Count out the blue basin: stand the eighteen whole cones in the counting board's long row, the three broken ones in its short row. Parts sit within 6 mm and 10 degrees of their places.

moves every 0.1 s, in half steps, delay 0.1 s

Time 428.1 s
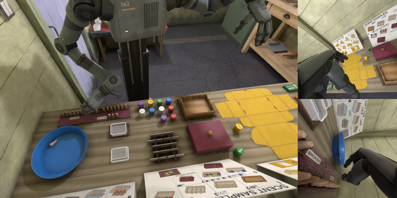C551 R413661352423563499480473406009t517528624i525564625m506544575r487540567e387608426 L613582400500600500449500586096t517513622i529394623m506393625r482393621e594583494

R438496427490568463500
R439498429484568463500e549538456
R439500429481568467500e546532446
R440500431476568471500e548528439
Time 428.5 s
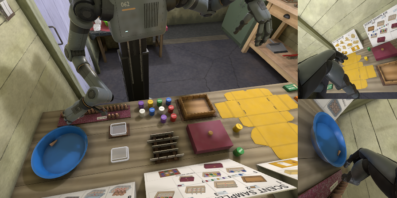C551 R400661337452584527429481432009t517528624i525564625m506544575r487540567e397616420 L613582400500600500449500586096t517513622i529394623m506393625r482393621e594583494

R440502433470568473500e546522435
R439504435467568476500e543514432
R442510437466568483500e538506430
R445520440465568487500
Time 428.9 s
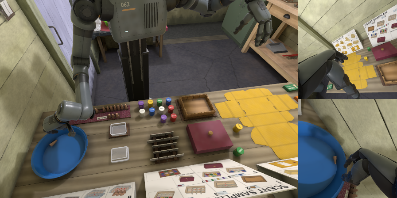C551 R388661323486596524403490480009t517528624i525564625m506544575r487540567e407621406 L613582400500600500449500586096t517513622i529394623m506393625r482393621e594583494

R452534446467560491500
R464544456473548495500
R479542474484530497500
R494534489494510500500
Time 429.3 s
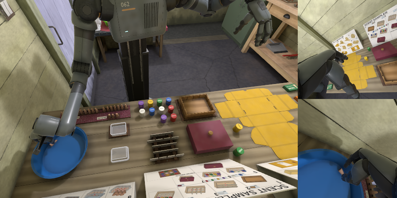C551 R377668311500600503403499525009t517528624i525564625m506544575r487540567e414621393 L613582400500600500449500586096t517513622i529394623m506393625r482393621e594583494

R499520498
R501506502498500501500
hold
hold
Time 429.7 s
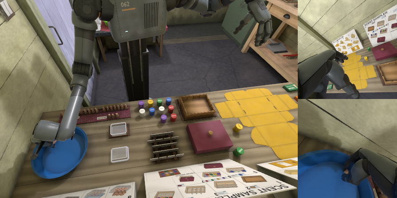C551 R376673309500600500405500530009t517528624i525564625m506544575r487540567e415621391 L613582400500600500449500586096t517513622i529394623m506393625r482393621e594583494

hold
R500512500501498502500
R500522500
R500522500
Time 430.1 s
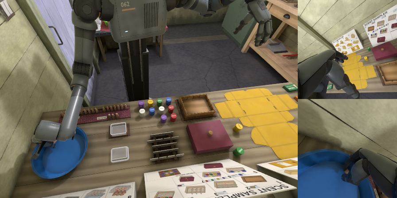C551 R376674309499600500404499529009t517528624i525564625m506544575r487540567e415621391 L613582400500600500449500586096t517513622i529394623m506393625r482393621e594583494

R502516499
R503510503
R505504507
R516500509
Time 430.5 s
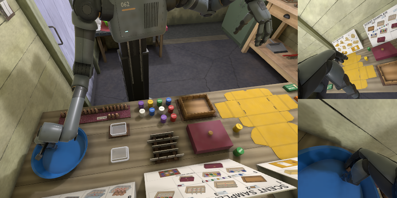C551 R377677310499600500404499529009t517528624i525564625m506544575r487540567e416621391 L613582400500600500449500586096t517513622i529394623m506393625r482393621e594583494

R528500511
R535500513
R531498509
R517486504
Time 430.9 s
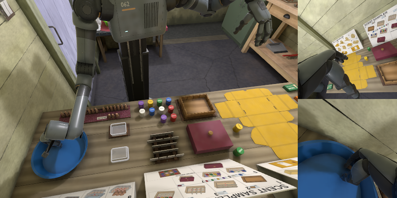C551 R383677312499600500404499529009t517528624i525564625m506544575r487540567e418622394 L613582400500600500449500586096t517513622i529394623m506393625r482393621e594583494

R501476502
R496482500
hold
hold
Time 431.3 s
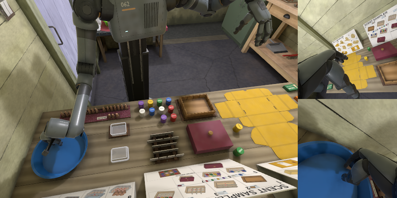C551 R384674312499600500404499529009t517528624i525564625m506544575r487540567e418623395 L613582400500600500449500586096t517513622i529394623m506393625r482393621e594583494

hold
R498490501504502500500
R494480502511504500500
R487484505525506499500e489484459
R481494505539510496500
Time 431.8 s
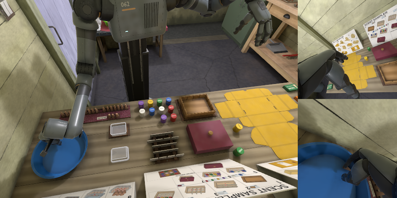C551 R383672312499600504405498531009t517528624i525564625m506544575r487540567e418622393 L613582400500600500449500586096t517513622i529394623m506393625r482393621e594583494

R476500505544512496500
R481502505539510496500
R487504505528506496500
R491506504516504498500
